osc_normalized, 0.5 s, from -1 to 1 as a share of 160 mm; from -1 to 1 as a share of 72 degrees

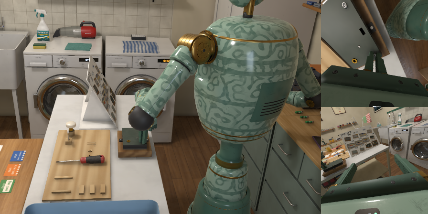R 332 -236 196, 80 58 -14, 58 -81 -1, 110. L 258 298 70, 0 1 -100, -94 -35 0, 8. Base. Camera -980 1098 910, 74 -53 -41, -56 -83 6

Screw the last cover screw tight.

[0.000, 0.000, 0.000, 0.000, 0.000, 0.000, -1.00, 0.000, 0.001, -0.001, 0.002, 0.009, -0.815, 1.00, 0.000, 0.000, 0.000]
